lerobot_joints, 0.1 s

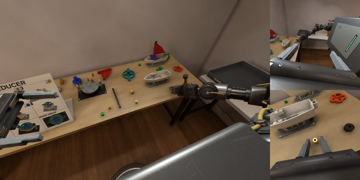R joints 31 74 -63 112 -10 -44 -85, 531 -486 30, 75 -13 -65, -17 -99 0, 34. L joints 41 54 -13 138 -49 36 -94, 335 144 369, -17 -97 -15, -98 18 -5, 110. Torso joints 724. Base. Camera 124 -28 618, 62 -23 -75, -35 -94 0
{"right_j1.pos": 31.1, "right_j2.pos": 74.4, "right_j3.pos": -63.2, "right_j4.pos": 112.2, "right_j5.pos": -10.1, "right_j6.pos": -43.9, "right_j7.pos": -84.7, "right_grip.pos": 31, "left_j1.pos": 40.6, "left_j2.pos": 54.4, "left_j3.pos": -13.5, "left_j4.pos": 138.3, "left_j5.pos": -48.9, "left_j6.pos": 36.1, "left_j7.pos": -94.5, "left_grip.pos": 100, "t1.pos": 724.1, "forward.pos": 0.0, "left.pos": 0.0, "turn_left.pos": 0.0}

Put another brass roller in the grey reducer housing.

{"right_j1.pos": 30.7, "right_j2.pos": 73.6, "right_j3.pos": -63.4, "right_j4.pos": 111.0, "right_j5.pos": -9.0, "right_j6.pos": -43.5, "right_j7.pos": -85.7, "right_grip.pos": 31, "left_j1.pos": 40.6, "left_j2.pos": 54.4, "left_j3.pos": -13.5, "left_j4.pos": 138.3, "left_j5.pos": -48.9, "left_j6.pos": 36.1, "left_j7.pos": -94.5, "left_grip.pos": 100, "t1.pos": 724.1, "forward.pos": 0.0, "left.pos": 0.0, "turn_left.pos": 0.0}
